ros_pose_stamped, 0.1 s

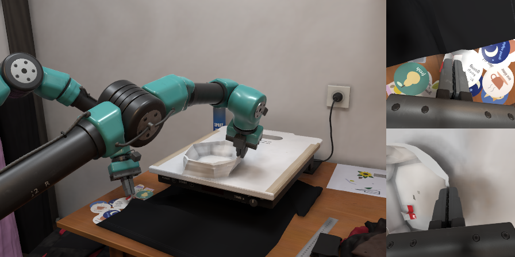R 903 -181 192, 33 33 -89, 31 -92 -23, 2. L 699 126 37, -17 -50 -85, -95 32 1, 2. Camera -8 -841 602, 70 66 -29, 68 -73 -3
right_pose: {position: {x: 0.9025, y: -0.1807, z: 0.1924}, orientation: {x: -0.962, y: -0.134, z: -0.190, w: 0.145}}
right_gripper: {position: 0.0017}
left_pose: {position: {x: 0.6993, y: 0.1256, z: 0.0370}, orientation: {x: 0.562, y: -0.780, z: 0.158, w: 0.224}}
left_gripper: {position: 0.0017}

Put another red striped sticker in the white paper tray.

right_pose: {position: {x: 0.9025, y: -0.1806, z: 0.1925}, orientation: {x: -0.962, y: -0.133, z: -0.191, w: 0.146}}
right_gripper: {position: 0.0043}
left_pose: {position: {x: 0.7010, y: 0.1313, z: 0.0533}, orientation: {x: 0.562, y: -0.780, z: 0.159, w: 0.224}}
left_gripper: {position: 0.0043}
